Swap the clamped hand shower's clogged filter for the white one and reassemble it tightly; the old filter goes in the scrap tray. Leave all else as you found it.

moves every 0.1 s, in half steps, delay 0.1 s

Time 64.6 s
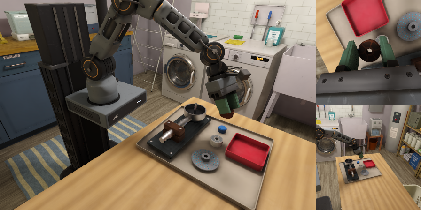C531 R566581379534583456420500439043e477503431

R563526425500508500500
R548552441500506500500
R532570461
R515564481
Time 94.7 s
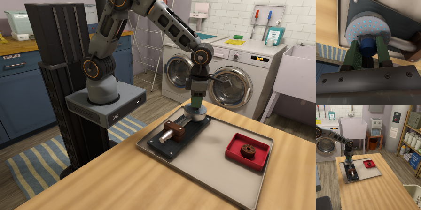C531 R541591409500600501485501401031e473500434

R500500500
hold
hold
hold
R500500500500500500510
R500500500500500500508
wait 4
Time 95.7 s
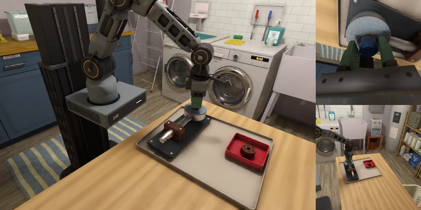C531 R541591409500600501486501401041e473500434

R500500500500498500500
R500502500500462500500
R500504500499418502500
R500504500499396502500
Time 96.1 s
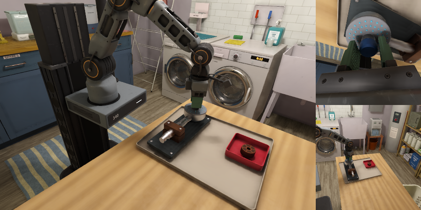C531 R541591409500600501497501400039e473500434

R500500500500392500500
R500498497500390500500
R500500497500390500500
R500500500500390500500
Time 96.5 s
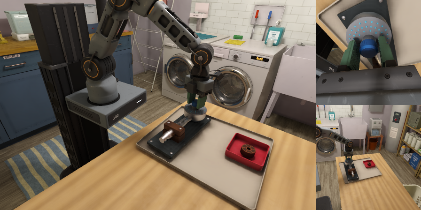C531 R541592409500600500571500429039e473500434

R499500502500392500500
R500498500500392500500
R500500500500390500500
R500500500499390502500
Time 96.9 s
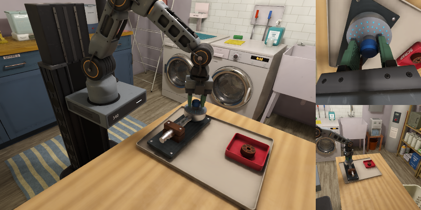C531 R541592409500600500600500494039e473500434

R500500500499390502500
R502500501500392500500
R500500500500392500500
R500498500500390500500
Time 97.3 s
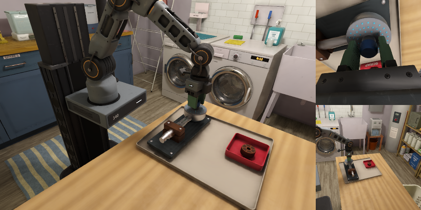C531 R541592409500600500564500577039e473500434

R500498500500390500500
R500500500499390502500
R500500500499392502500
R500500500500392500500
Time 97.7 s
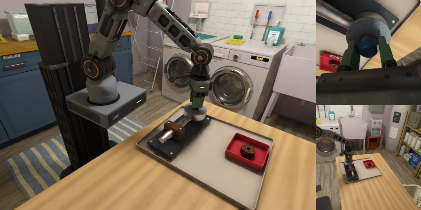C531 R541591409500600500496500600039e473500434

R498500499500390500500
R498500499500390500500
R500498500500392500500
R500498500500392500500
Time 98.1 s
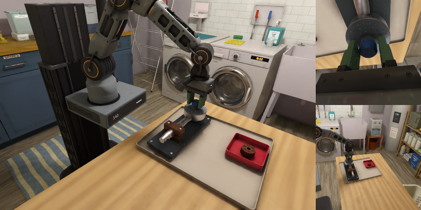C531 R541591409500600500417500555039e473500434

R500500500497390500500
R500500500497390500500
R500500500500390500500
R500500500500392500500
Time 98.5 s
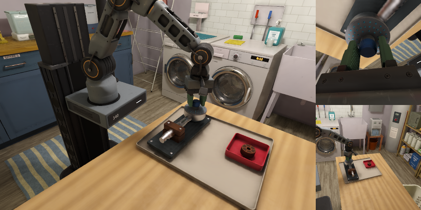C531 R541591409500600500401500486039e473500434

R500500500500394500500
R500498500500428500500
R501500498500472500500
hold
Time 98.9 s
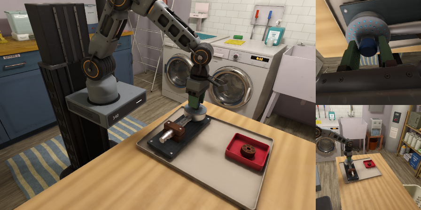C531 R541591409500600500443500418039e473500434

R500500500500500500489
hold
hold
hold
hold
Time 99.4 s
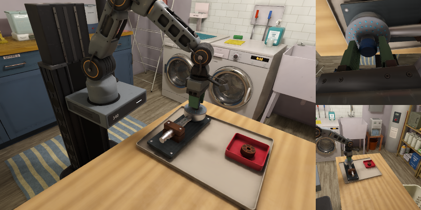C531 R541591409500600500445501416036e473500434

hold
R500500500500504500500
R500500500500538500500
R500500500500582500496
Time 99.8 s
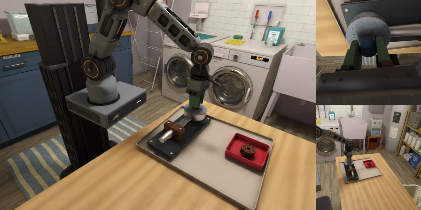C531 R541591409500600500441501419031e473500434

R500500500500604500500
R500500500500608500500
R500500500500608500500
R500500500501610498500
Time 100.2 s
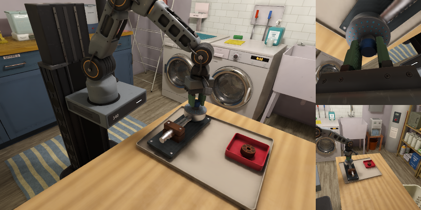C531 R541591409500600500401500484031e473500434

R498500499501610498500
R498500499501610498500
R498500499501610498500
R498500499501610498500
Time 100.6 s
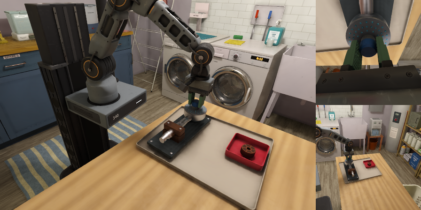C531 R541591409500600500422500562031e473500434

R500500500500610497500
R500500500500608497500
R500500500500608497500
R498500499500610497500
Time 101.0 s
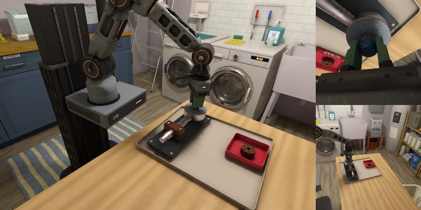C531 R541591409499600500493500600031e473500434

R498500499500610497500
R498500499500610497500
R500500500500610497500
R500500500500608497500
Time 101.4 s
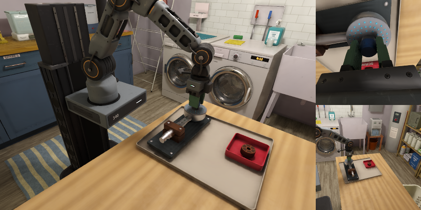C531 R541591409499600500570500572031e473500434

R500500500500608497500
R500500500500610497500
R500500500500610497500
R500500500500610497500
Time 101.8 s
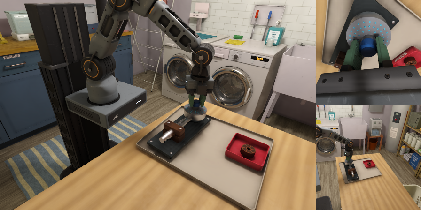C531 R541591409499600501600501507031e473500434

R500500500500610497500
R500500500498608499500
R500500500498608499500
R500500500498610499500
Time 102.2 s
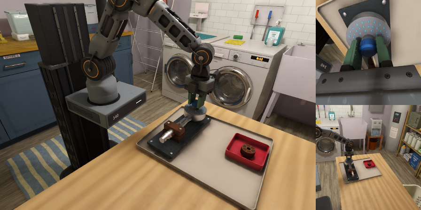C531 R541591409499600501565501424031e473500434

R500500500498610499500
R500500500498606499500
R500500500498572499500
R500500500498528499500
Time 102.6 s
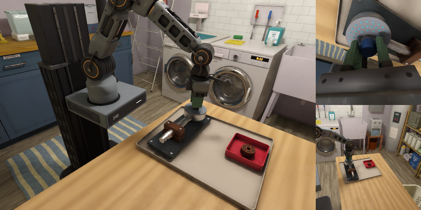C531 R541591409500600501498501400031e473500434

hold
hold
R500500500498500499510
R500500500498500499508
hold
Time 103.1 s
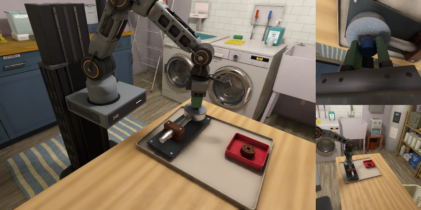C531 R541591409500600501486501401031e473500434

hold
R500500500498482499500
R500500500497440500500
R500500500499406502500
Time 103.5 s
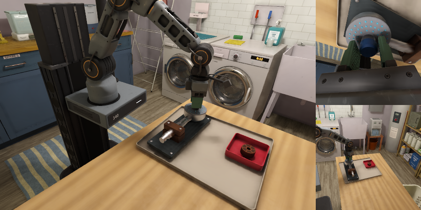C531 R541591409500600500497500400039e473500434

R501500498500394500500
R500500497500390500500
R498500499500390500500
R500500500499390502500
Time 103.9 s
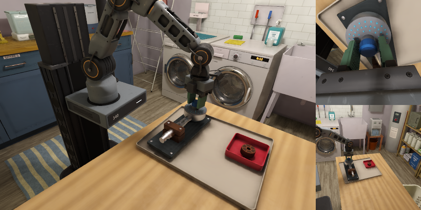C531 R541591409500600500571500429039e473500434

R500500500499390502500
R500500500500392500500
R500500500500392500500
R500500500499390502500
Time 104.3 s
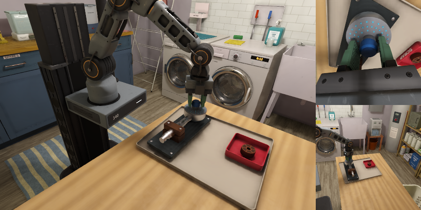C531 R541592409501600500600499504039e473500434

R500500500499390502500
R500500500500392500500
R500500500500392500500
R500500500499390502500
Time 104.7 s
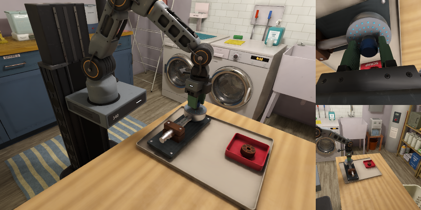C531 R541592409500600500571500570039e473500434

R500500500499390502500
R500500500500392500500
R500498500500392500500
R500498500499390502500
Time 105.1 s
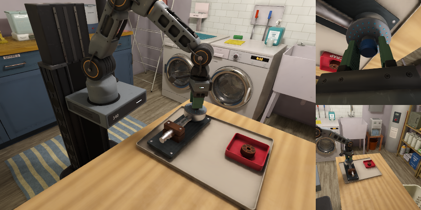C531 R541592409500600500496500600039e473500434

R500500500499390502500
R500502500500392500500
R500500500500392500500
R500500500499390502500
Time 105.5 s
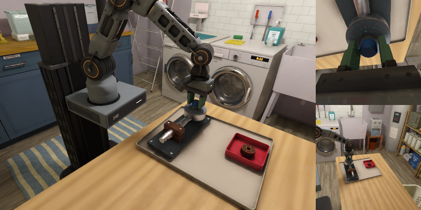C531 R541592409500600500417500556039e473500434

R500500500499390502500
R500500500500392500500
R500500500500392500500
R500500500500392500500
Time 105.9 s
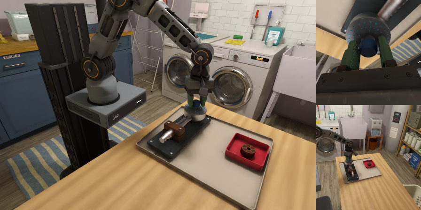C531 R541592409500600500403500476039e473500434

R500500500500390500500
R498500499500408500500
R498500499500452500500
R500498500500486500500
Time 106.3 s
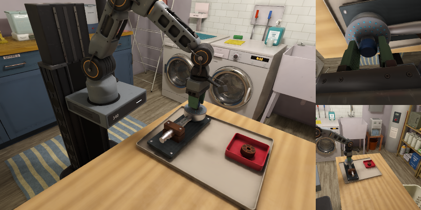C531 R541592409500600500439500421039e473500434

hold
R500500500500500500489
hold
hold
hold
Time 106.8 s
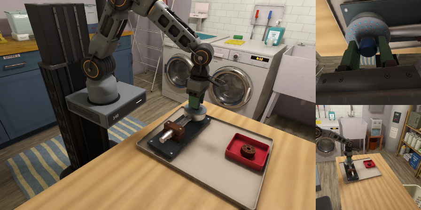C531 R541591409500600500444500417039e473500434

hold
hold
R500500500500518500496
R500500500500560500500
